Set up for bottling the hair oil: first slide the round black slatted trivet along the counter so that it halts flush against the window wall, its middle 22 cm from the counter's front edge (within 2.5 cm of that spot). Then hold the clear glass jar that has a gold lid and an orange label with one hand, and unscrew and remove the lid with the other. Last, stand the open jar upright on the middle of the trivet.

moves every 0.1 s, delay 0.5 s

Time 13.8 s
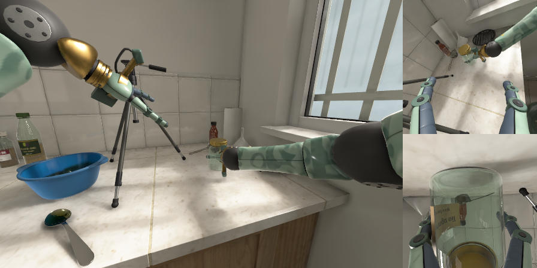C513 R518555379486534593401500485082t500449595i500542597e559518291 L477506321554553565545547424083t500550596i500451597e424523254

R500498499t500540498i500444476 L502507505495506512500
R499493499t500539496i500444474 L502507504495506512500
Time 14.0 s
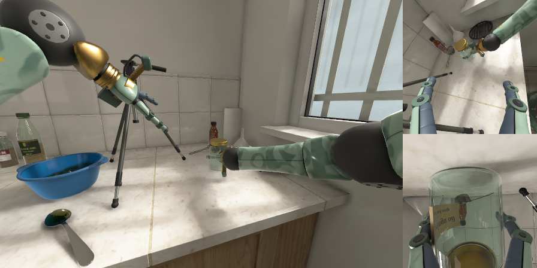C513 R518555379486534593401500485080t500448595i500540597e559518291 L478508323551560561537549421083t500550596i500451597e424520256

R498488496i500443474 L502507503495507511500
R492485486500498500500i500445477 L502507503495507511500
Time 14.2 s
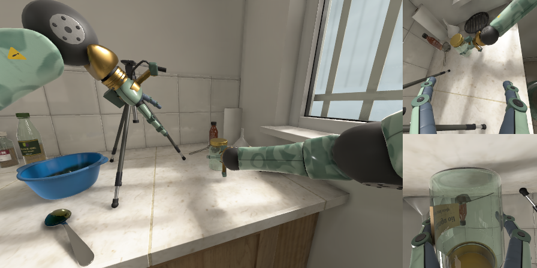C513 R518555379486534593401500485074t500454597i500539597e559518291 L478510324548567557529549418083t500550596i500451597e425518259

R484485475500496500500i500445476 L503507503494507511500
R478490468500495500500e510498497 L503507503494507510500
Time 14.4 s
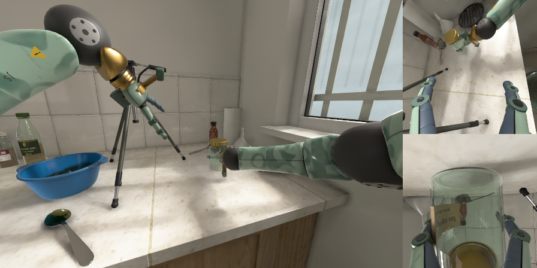C513 R518555379486534593401500485071t500456598i500539597e559518291 L479512326544574552521548415083t500550596i500451597e425515262

R475496464500494500500 L502507502494507510500
R474499462500494500500 L502507502494507510500
